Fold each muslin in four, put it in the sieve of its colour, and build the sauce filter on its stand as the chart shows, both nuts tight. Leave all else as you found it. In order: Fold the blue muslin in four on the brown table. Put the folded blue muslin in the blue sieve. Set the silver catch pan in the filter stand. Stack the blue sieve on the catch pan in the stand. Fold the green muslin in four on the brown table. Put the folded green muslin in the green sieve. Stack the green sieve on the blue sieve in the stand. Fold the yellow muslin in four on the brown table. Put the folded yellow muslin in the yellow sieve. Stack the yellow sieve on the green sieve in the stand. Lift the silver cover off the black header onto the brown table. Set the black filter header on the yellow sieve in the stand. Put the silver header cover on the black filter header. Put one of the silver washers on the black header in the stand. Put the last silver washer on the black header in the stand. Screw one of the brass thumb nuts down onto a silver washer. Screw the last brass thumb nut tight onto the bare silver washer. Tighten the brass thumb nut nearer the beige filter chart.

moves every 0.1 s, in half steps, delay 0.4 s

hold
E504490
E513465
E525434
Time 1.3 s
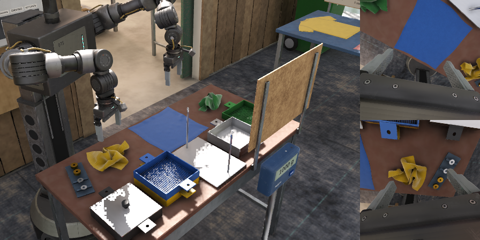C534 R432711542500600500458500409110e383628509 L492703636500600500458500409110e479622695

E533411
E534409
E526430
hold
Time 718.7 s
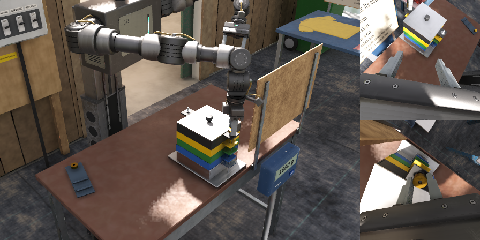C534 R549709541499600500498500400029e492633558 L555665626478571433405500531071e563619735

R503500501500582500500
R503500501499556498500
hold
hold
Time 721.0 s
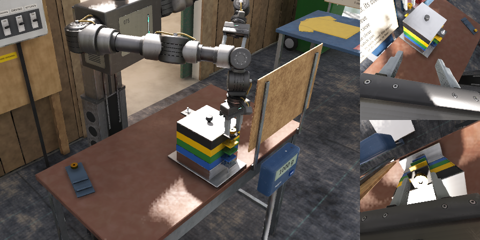C534 R549709541499600500419499442045e493634560 L555665626478571433405500531071e563619735

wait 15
R500500500500516500500e496494488
R500500500500532500500e495490482
R499498498500542500500e494488480
R500498500500542500500e496490488
R500500500500544500500
R498500501500540500500e499498496
R498500501500526500500
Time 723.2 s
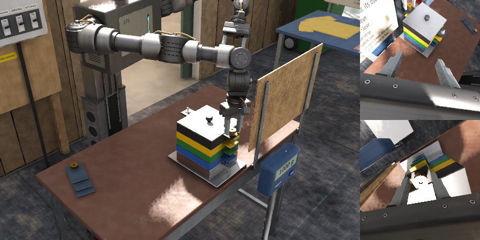C534 R549709541499600500412499453045e492633559 L555665626478571433405500531071e563619735

hold
hold
hold
hold
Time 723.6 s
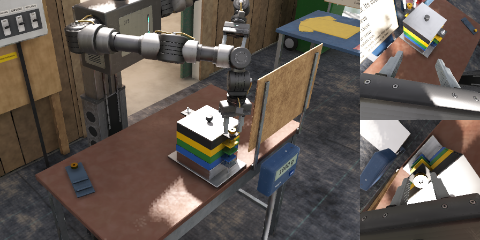C534 R549709541499600500402499480045e492632558 L555665626478571433405500531071e563619735

R500500500500500500495
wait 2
R500500500500500500495
hold
R500500500500500500495
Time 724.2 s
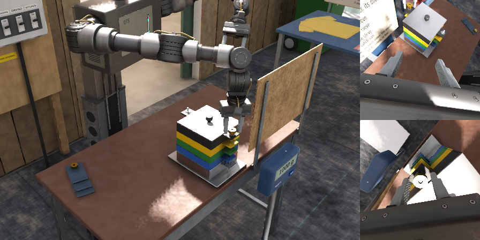C534 R549709541499600500402499482045e492632557 L555665626478571433405500531071e563619735

hold
R502498499502500499495
hold
R500498500500500500495
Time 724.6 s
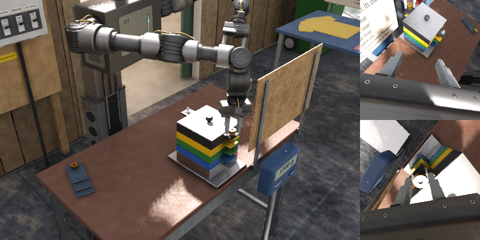C534 R549709541499600500402499482035e492632558 L555665626478571433405500531071e563619735

hold
hold
hold
hold
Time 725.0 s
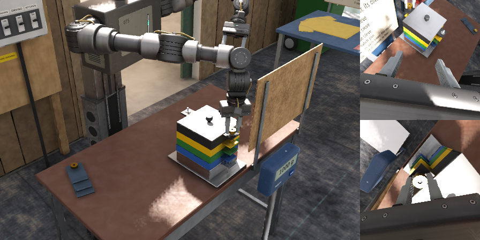C534 R549709541499600500402499482029e492632557 L555665626478571433405500531071e563619735

hold
R500498500499504498500
R500498500499510498500
R502500499500512500500
R502500499500510500500
R502500499500504500500
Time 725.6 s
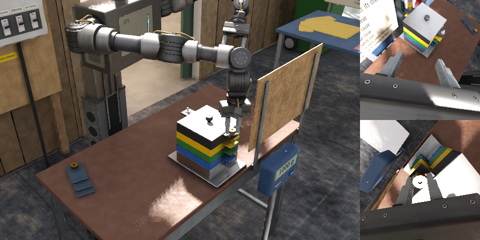C534 R549709541499600500402499482029e492632557 L555665626478571433405500531071e563619735

hold
hold
hold
R500500500
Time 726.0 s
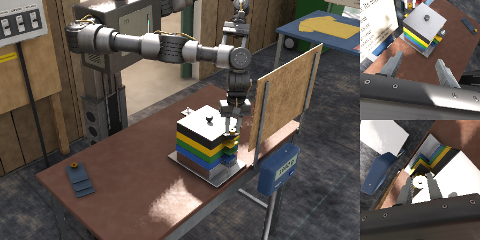C534 R549709541499600500401499488029e492633558 L555665626478571433405500531071e563619735

hold
hold
hold
hold
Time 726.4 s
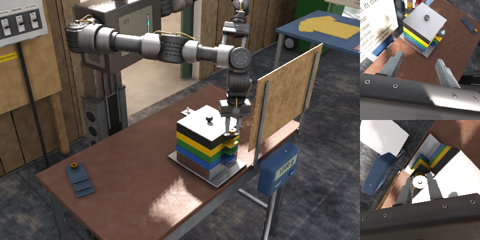C534 R549709541499600500401499489029e492633559 L555665626478571433405500531071e563619735

R502500499500504500500
hold
R502500499500504500500
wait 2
R502500499500500500505
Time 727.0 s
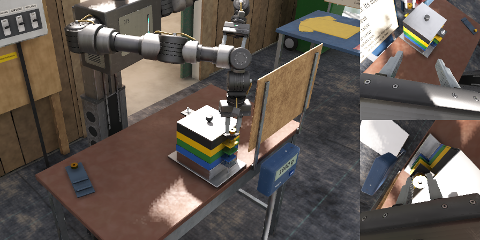C534 R549709541499600500401499489029e492633559 L555665626478571433405500531071e563619735

hold
R500500500
hold
hold
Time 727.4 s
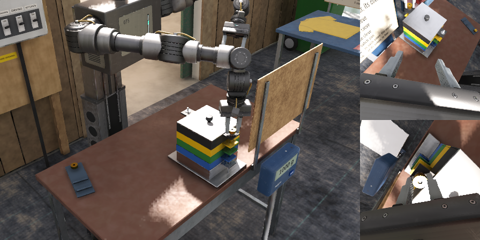C534 R549709540499600500400499491029e493633560 L555665626478571433405500531071e563619735

hold
hold
R500500500500500500516
hold
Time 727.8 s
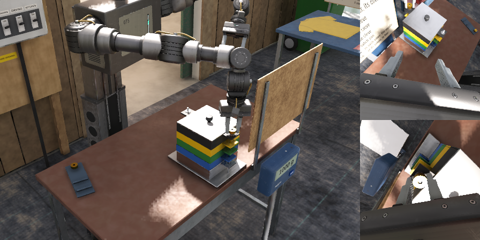C534 R549709540499600500400499491029e493633560 L555665626478571433405500531071e563619735

hold
hold
hold
hold
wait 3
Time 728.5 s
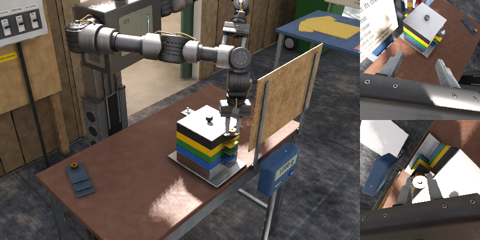C534 R549709540499600500400499491030e493633560 L555665626478571433405500531071e563619735

R500500500500492500500
R500500500500462500500
R497500499500432500500
R497498499500422500500
R497500499500448500500
hold
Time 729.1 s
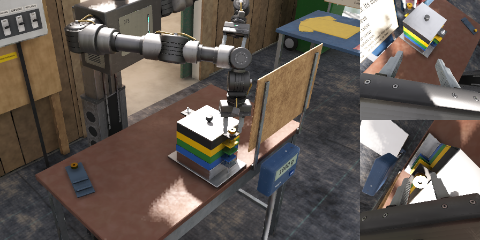C534 R549709541499600500401499490045e493633560 L555665626478571433405500531071e563619735

hold
hold
hold
hold
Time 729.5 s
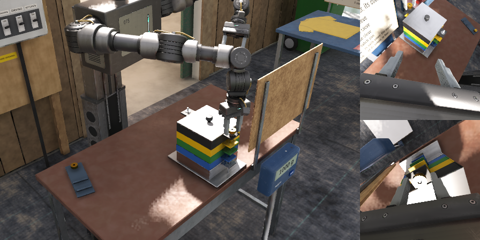C534 R549709540499600500414499449045e491631556 L555665626478571433405500531071e563619735

R500498500500500500495
hold
R500500500500500500495
hold
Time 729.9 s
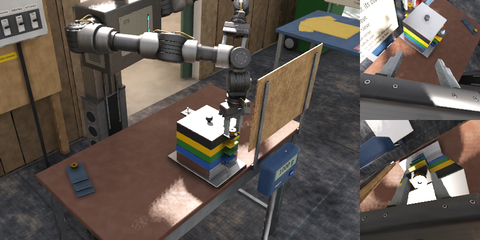C534 R549709541499600500415499448045e491631556 L555665626478571433405500531071e563619735

R500500500500500500495
hold
R498500501500500500495
R498500501
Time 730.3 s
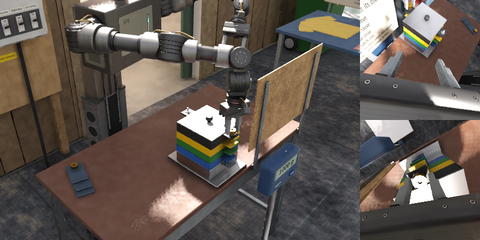C534 R549709541499600500415499448036e491631556 L555665626478571433405500531071e563619735

R498500501500500500495
hold
hold
hold
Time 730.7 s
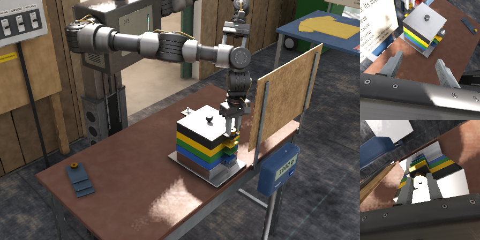C534 R549709541499600500415499448029e491631556 L555665626478571433405500531071e563619735

R500500500
hold
hold
hold
hold
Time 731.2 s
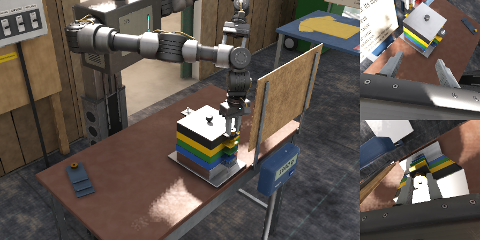C534 R549709541499600500415499448029e491630556 L555665626478571433405500531071e563619735

R500500500500514500500
R500500500500538500500
R500500500500556500500
R500500500500548500500
hold
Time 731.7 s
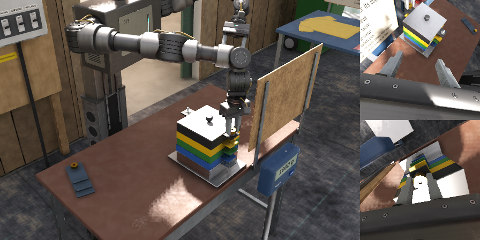C534 R549709541499600500415499448029e491631556 L555665626478571433405500531071e563619735

hold
R500500500500500500516
hold
hold
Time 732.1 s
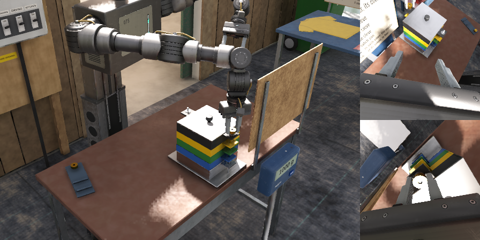C534 R549709541499600500403499474029e493633559 L555665626478571433405500531071e563619735

hold
hold
hold
R499500498500490500500
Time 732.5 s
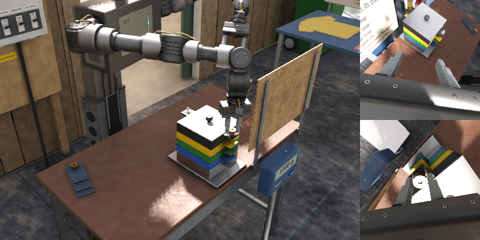C534 R549709540499600500403499477038e493633560 L555665626478571433405500531071e563619735

R499500498500454500500
R499500498500412500500
R498498501500386500500
R497500499500380500500
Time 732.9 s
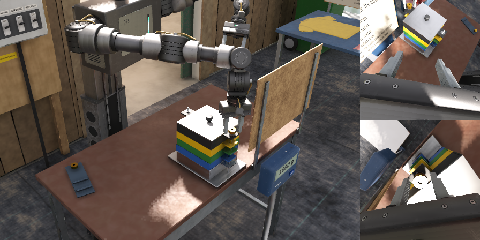C534 R549709541499600500403499477045e493633560 L555665626478571433405500531071e563619735

R499498498500380500500
R499500498500378500500
R501498502500378500500
R498500501500378500500
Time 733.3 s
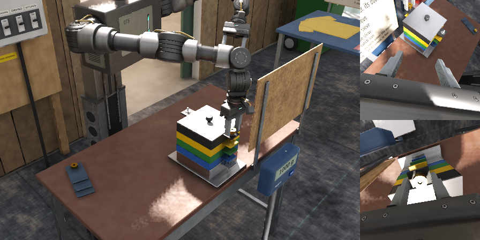C534 R549709541499600499432499426045e491630555 L555665626478571433405500531071e563619735

R500500500500378500500
R500500500500388500500
R501500502500424500500
hold
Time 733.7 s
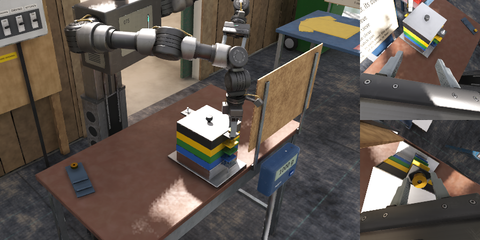C534 R549709541500600498508499400045e489625552 L555665626478571433405500531071e563619735

hold
hold
hold
R499498498500500500495
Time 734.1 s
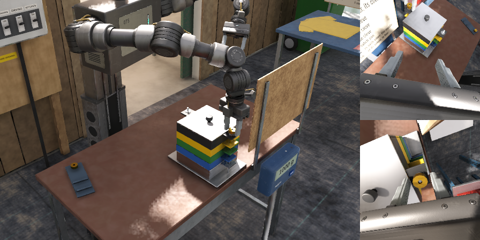C534 R549709541500600499566499425045e488620551 L555665626478571433405500531071e563619735

hold
R500498500500500500495
R500500500500500500495
R500500500500500500495
R500500500500500500495
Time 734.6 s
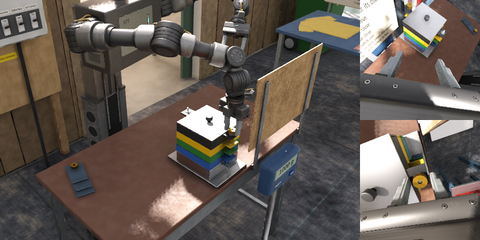C534 R549709541500600499567499425040e488620551 L555665626478571433405500531071e563619735

R500500500500500500495
R500500500500500500495
hold
R500500500500500500495
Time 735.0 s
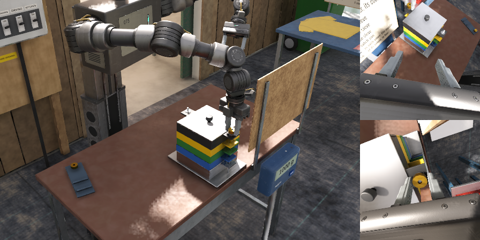C534 R549709541500600499567499425030e488620551 L555665626478571433405500531071e563619735

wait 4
R500500500500516500500
R500500500500546500500
R500500500500570500500
R500500500500580500500
R500500500500580500500
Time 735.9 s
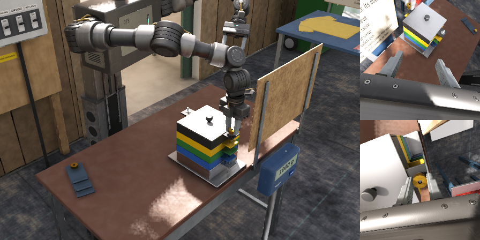C534 R549709541500600499566499425029e488620551 L555665626478571433405500531071e563619735

R499500498500582500500
R499500498500582500500
R499500498500582500500
R499500498500580500500
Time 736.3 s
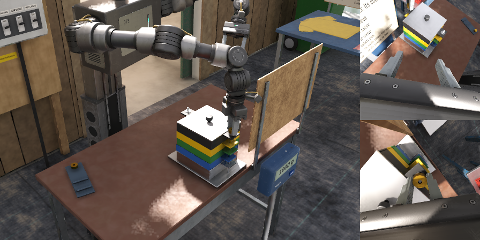C534 R549709541500600499526499403029e489624552 L555665626478571433405500531071e563619735

R497500499500580500500
R497500499500580500500
R497500499500580500500
R498500501500580500500
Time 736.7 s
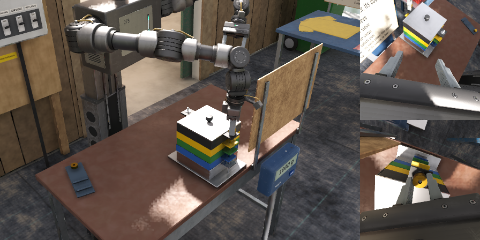C534 R549709541499600499471499404029e490628553 L555665627478571433405500531071e563619735

R498500501500580500500
R500500500500580500500
R500500500500564500500
R500500500500534500500
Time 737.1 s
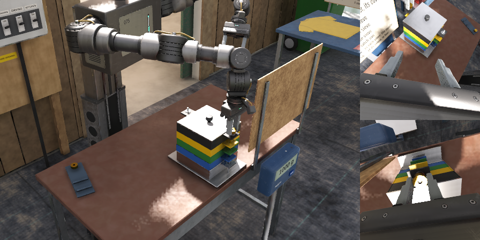C534 R549709541499600500425499433029e491631556 L555665626478571433405500531071e563619735

hold
hold
hold
R500500500500500500516
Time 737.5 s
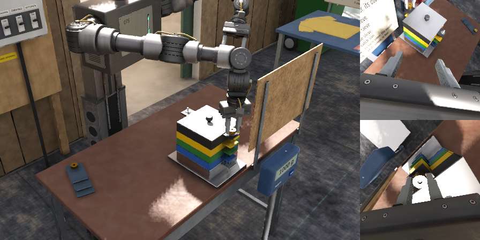C534 R549709541499600500403499475029e493634561 L555665626478571433405500531071e563619735

hold
hold
hold
hold
hold
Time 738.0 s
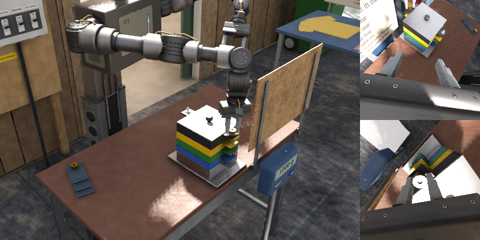C534 R549709541499600500403499477032e493634562 L555665626478571433405500531071e563619735

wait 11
R499500498500516500500e495494486
R500500500500526500500e494492485
R499498498500522500500
hold
hold
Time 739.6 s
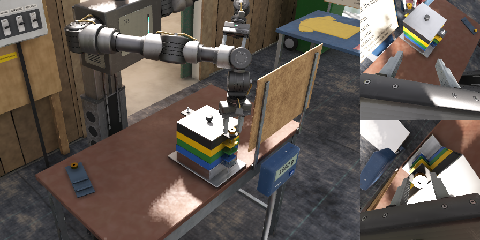C534 R549709541499600501403499477045e493634562 L555665626478571433405500531071e563619735

hold
R500500500500500500495
hold
R500500500500500500495
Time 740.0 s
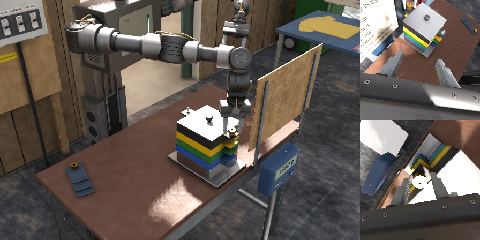C534 R549709541499600501401499489045e493633560 L555665626478571433405500531071e563619735

hold
R500500500500500500495
hold
R500500500500500500495
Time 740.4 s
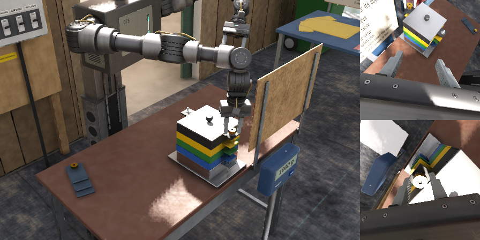C534 R549709541499600501401499490035e493633560 L555665626478571433405500531071e563619735

hold
R500500500500500500495
hold
hold
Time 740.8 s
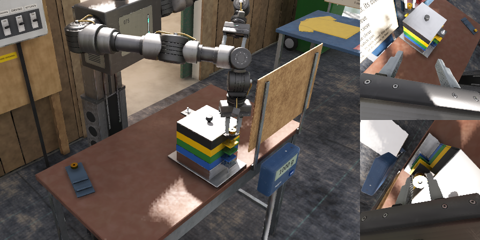C534 R549709541499600501401499490030e493633560 L555665626478571433405500531071e563619735

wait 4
R502498499500502500500
hold
hold
hold
R502498499499502498500
R503498501499506498500
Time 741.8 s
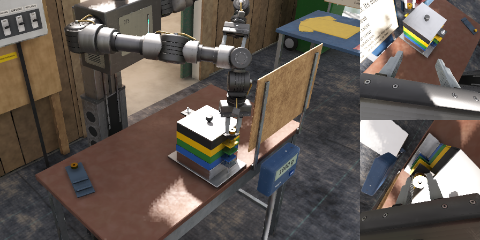C534 R549709541498600501400499490029e493633560 L555665626478571433405500531071e563619735

hold
hold
hold
hold
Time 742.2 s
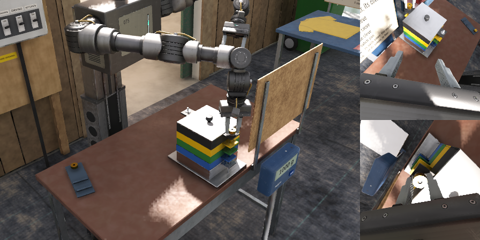C534 R549709541499600501400499491029e493634561 L555665626478571433405500531071e563619735

hold
R500500500500500500500
hold
hold
hold
hold
R500500500500500500515
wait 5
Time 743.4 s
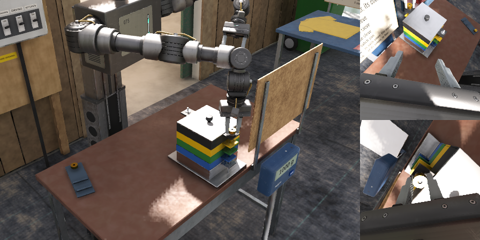C534 R549709541499600501400499493029e493634561 L555665626478571433405500531071e563619735

hold
R500500500500496500500
R500500500500460500500
R499498498500416500500
R499498498500386500500
R497500499500378500500
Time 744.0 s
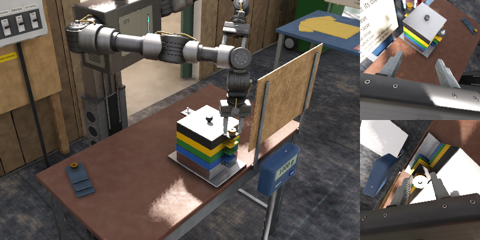C534 R549709541499600500400499493044e493634561 L555665626478571433405500531071e563619735

R497500499500376500500
R499500498500378500500
R499500498500412500500
R500500500500458500500
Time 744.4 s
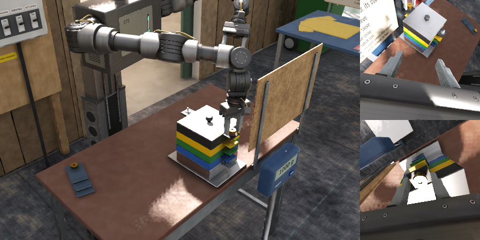C534 R549709540499600500420499440044e491631556 L555665626478571433405500531071e563619735

R501498502
R501498502
hold
hold
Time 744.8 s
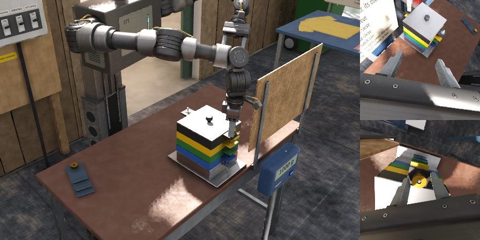C534 R549709540499600499478499403044e489626552 L555665626478571433405500531071e563619735

R500500500500516500500e506518508
R500500500500532500500e506516508
R498502501501542502500e505504507
R500500500500544500500
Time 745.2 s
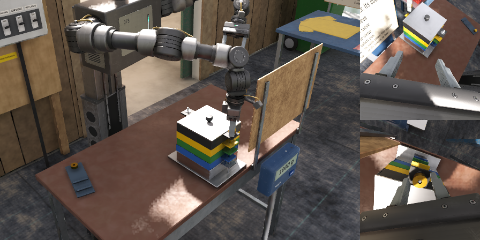C534 R549709541499600499479498402044e489626552 L555665626478571433405500531071e563619735

R498500501500544500500e498496501
R497500499500540500500
R499498498500526500500
R500500500
